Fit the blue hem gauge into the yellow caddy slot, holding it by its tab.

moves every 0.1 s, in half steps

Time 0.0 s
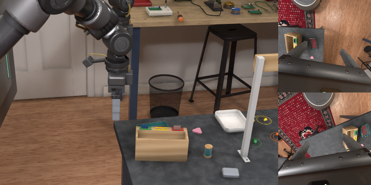C528 R489678548500600500497500600110e460577496 L488681655500600499498501600110e438590673

R503504492 L505504491500500500496
L492492512501496497500
L472480533502492493489
L447468551501486487500
L425464566502482482493
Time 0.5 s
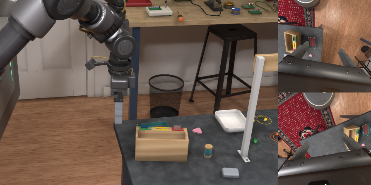C528 R491678546500600500497500600110e458576498 L484676658505600501492499600093e427591680

L412470571498478479500e353516564
R491498514 L409482568494474479500e351516548
L418496547489474478493e360534542
L437512520486476480500e378556539
L458524493481480484493e395568535
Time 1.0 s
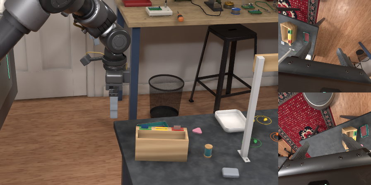C528 R488677551501600499497501600110e458576499 L463673673524597496474510596085e393599694

L483536464475486486500e411586535
L506544433471492488493e421596535
L528546412468498491500e443602535
R510506487 L537544404465502492493e468604532
L549536401463510493500e498606529
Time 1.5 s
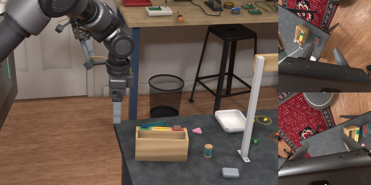C528 R490678547500600500498500600110e460577495 L462686657534589470470541586064e386622703

L557526400465516494493e526596522
R498500512 L550532397468518502500e554592511
L551522394473518502493
L552514391480522504500
L554510386488524507493e588558478
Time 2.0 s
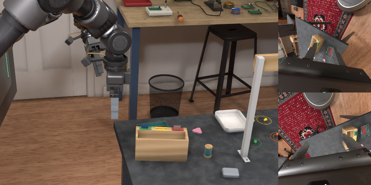C528 R488677551501600499497501600110e459576496 L472692634527579445484560578044e412656703

L557508377493526509500e584524473
R512506482 L555512377499526513493e577496472
L548518387501526514500e576482468
L543522401508526514500e579470460
L541526417516524513500e583456450
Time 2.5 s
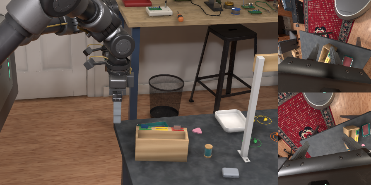C528 R490678547500600500497500600110e459576496 L485695605504582444496557582036e446659688

L540530433524522512500e584442441
L544532453530518510500e579434434
L547534471533512508500e574430430
L550530491536506503500e561426431
L554530511538502498500e554428423
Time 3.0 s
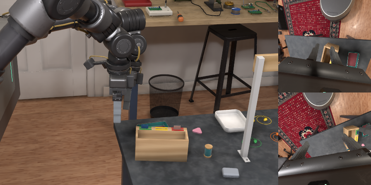C528 R490678547500600500497500600110e457576499 L496702595492593465502535594036e467645669

L561528523539500495500e547428423
L567528527538498494500e540438426
L569532529537496490500e531446432
L562534525531496490500e521452444
L543542517520496492500e514470460
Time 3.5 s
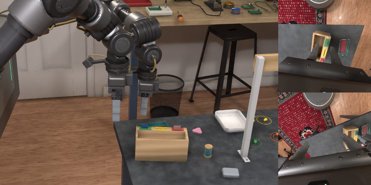C528 R490677548500600499497501600110e457576500 L511710603497600495501505600036e477631652

L523540510510498494500e508488477
L509532505e504492488
L501516504501500497500e500492496
L500506500e499492498
Le499492498
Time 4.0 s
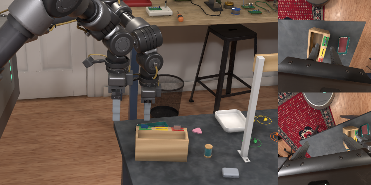C528 R490677549500600499497501600110e457576500 L514716604500600500500500600036e478629649

hold
hold
hold
hold
L499504498
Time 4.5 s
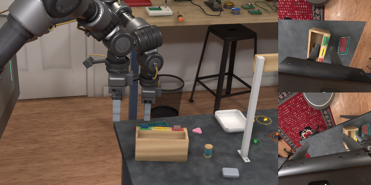C528 R490677549500600500497500600110e457576500 L514716604500600500500500600036e478629648

hold
hold
hold
hold
L495522504500500500486e499498503
L492544507e499500503
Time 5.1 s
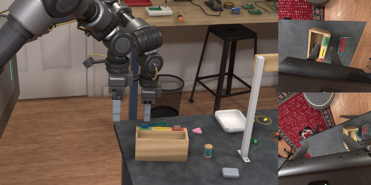C528 R490677548500600500497500600110e457576500 L514717604500600500500500600036e478629648

L494554507
L499548503
L500538500
L499526498
L501512497
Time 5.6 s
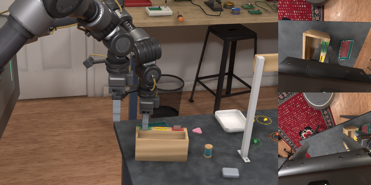C528 R490677548500600500497500600110e457576500 L513727605500600500500500600022e479634648

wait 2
L499502498500500500478
hold
L502502499
L502502499
hold
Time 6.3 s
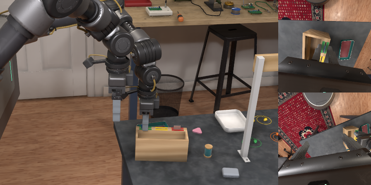C528 R490677548500600500497500600110e457576500 L513728605500600500500500600022e479634648

hold
hold
hold
hold
hold
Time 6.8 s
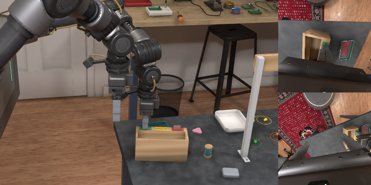C528 R490677548500600500497500600110e457576500 L513728605500600500500500600000e479634648

hold
L502498499
L502494499
L499484498
L497470499
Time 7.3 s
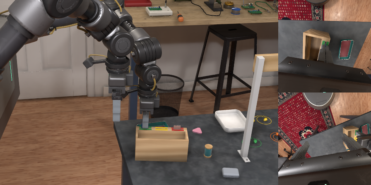C528 R490677548500600500497500600110e457576500 L513726605500600500500500600000e479633648

L499444498
L500422500
L501404497e484426498
L502402499e479410491
L506422498e483424485
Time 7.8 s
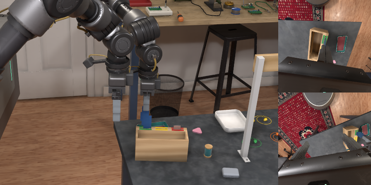C528 R490677549500600500497500600110e457576500 L513709605500600500500500600000e475619649

L514452497e492456484
L536478499e503480475
L554496500
L560508500
L552518497
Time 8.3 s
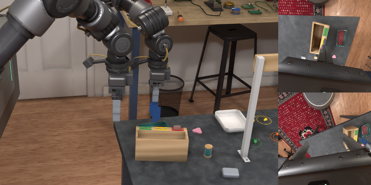C528 R490677549500600500497501600110e457576500 L522700605500600500500500600000e476615642

L535526497
L519530499
L508524499
L504516499
L502508499
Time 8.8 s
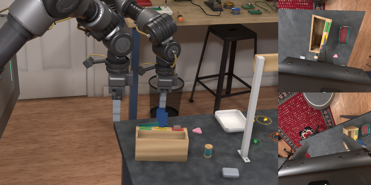C528 R490677549500600500497500600110e457576500 L527705605500600500500500600000e479619638

hold
hold
hold
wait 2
L499502498
L499506498
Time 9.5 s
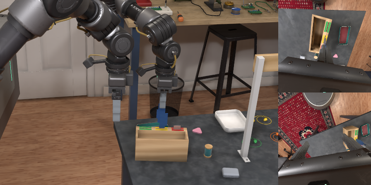C528 R490677548500600500497500600110e457576500 L527706605500600500500500600000e479619639

L499510498
L500512500
L500512500
hold
L499506498
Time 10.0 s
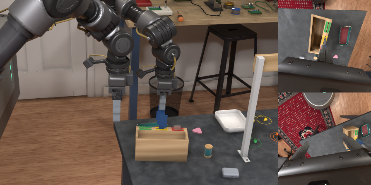C528 R490677548500600500497500600110e457576500 L527708605500600500500500600000e479621639

hold
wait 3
L502508499
L501516497
L501524497
L504528499
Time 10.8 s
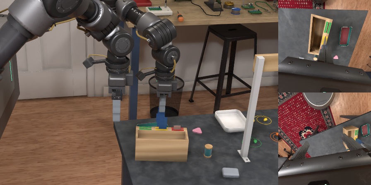C528 R490677548500600500497500600110e457576500 L527710605500600500500500600000e480622639

L504530499
L502532499
L500532500
L500534500
L499538498e504510494
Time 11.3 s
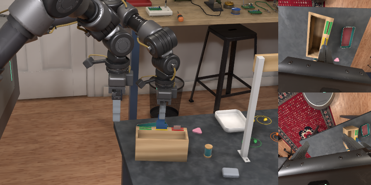C528 R490677548500600500497500600110e457576500 L528718605500600500500500600000e481627639

L499540498e504512494
L499538498
L499536498
L500530500
L500524500
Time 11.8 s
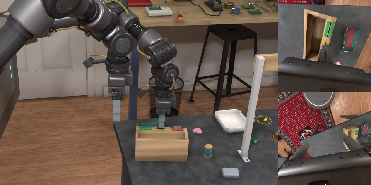C528 R490677548500600500497500600110e457576500 L528727605500600500500500600000e482632638

L500514500
hold
hold
L501504497500500500520
hold
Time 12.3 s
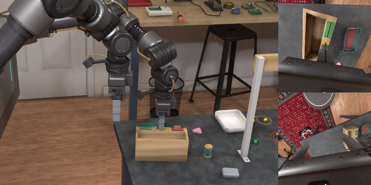C528 R490677548500600500497500600110e457576500 L528728605500600500500500600010e482633638

hold
L500502500
L500494500500500500504
L500476500
L501450497500500500520
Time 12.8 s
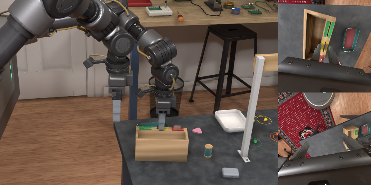C528 R490677548500600500497500600110e457576500 L528725605500600500500500600031e482632638

L501424497
L499416498
L499428498
L499452498e491458495
L502474499
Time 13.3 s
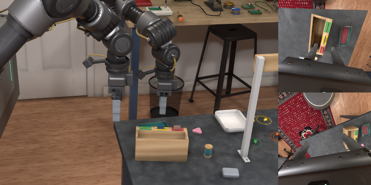C528 R490677548500600500497500600110e457576500 L527708605500600500500500600044e480621639

L502490499
hold
hold
hold
hold
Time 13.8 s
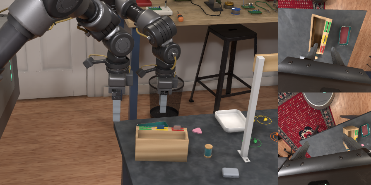C528 R490677548500600500497500600110e457576500 L528707605500600500500500600044e479620638

hold
hold
hold
hold
hold
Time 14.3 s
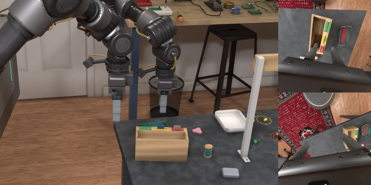C528 R490677548500600500497500600110e457576500 L528707605500600500500500600044e479620638

done
